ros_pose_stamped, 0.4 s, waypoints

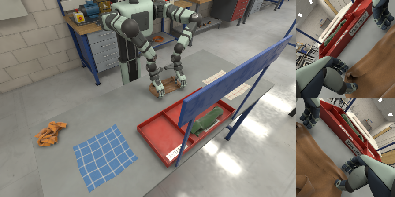R 489 -86 23, -4 3 -100, 100 -6 -4, 35, tips 13 15 104, 18 63 105, 4 64 105, -11 64 102. L 497 86 21, -5 -4 -100, -100 1 5, 44, tips 12 -12 104, 18 -68 105, 4 -68 105, -11 -68 102. Base. Camera 1082 -582 770, -58 39 -72, 57 82 -1
right_pose: {position: {x: 0.4891, y: -0.0857, z: 0.0232}, orientation: {x: -0.726, y: -0.687, z: 0.004, w: 0.026}}
right_gripper: {position: 0.0354}
right_thumb: {thumb_x: 0.0127, thumb_y: 0.0154, thumb_z: 0.1043}
right_index: {index_x: 0.0180, index_y: 0.0633, index_z: 0.1055}
right_middle: {middle_x: 0.0035, middle_y: 0.0636, middle_z: 0.1053}
right_ring: {ring_x: -0.0106, ring_y: 0.0643, ring_z: 0.1018}
left_pose: {position: {x: 0.4966, y: 0.0863, z: 0.0212}, orientation: {x: 0.702, y: -0.712, z: -0.005, w: 0.032}}
left_gripper: {position: 0.0437}
left_thumb: {thumb_x: 0.0125, thumb_y: -0.0116, thumb_z: 0.1044}
left_index: {index_x: 0.0176, index_y: -0.0678, index_z: 0.1053}
left_middle: {middle_x: 0.0035, middle_y: -0.0680, middle_z: 0.1052}
left_ring: {ring_x: -0.0106, ring_y: -0.0679, ring_z: 0.1023}
base: {forward: 0.0000, left: 0.0000, turn_left: 0.000}

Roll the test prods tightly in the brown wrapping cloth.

right_pose: {position: {x: 0.4892, y: -0.0857, z: 0.0176}, orientation: {x: -0.727, y: -0.687, z: 0.004, w: 0.026}}
right_gripper: {position: 0.0357}
right_thumb: {thumb_x: 0.0134, thumb_y: 0.0148, thumb_z: 0.1044}
right_index: {index_x: 0.0181, index_y: 0.0635, index_z: 0.1055}
right_middle: {middle_x: 0.0035, middle_y: 0.0636, middle_z: 0.1054}
right_ring: {ring_x: -0.0106, ring_y: 0.0641, ring_z: 0.1017}
left_pose: {position: {x: 0.4969, y: 0.0863, z: 0.0154}, orientation: {x: 0.702, y: -0.712, z: -0.005, w: 0.031}}
left_thumb: {thumb_x: 0.0128, thumb_y: -0.0116, thumb_z: 0.1041}
left_index: {index_x: 0.0176, index_y: -0.0670, index_z: 0.1053}
left_middle: {middle_x: 0.0038, middle_y: -0.0679, middle_z: 0.1051}
left_ring: {ring_x: -0.0107, ring_y: -0.0677, ring_z: 0.1022}
base: {forward: 0.0002, left: 0.0000, turn_left: 0.000}
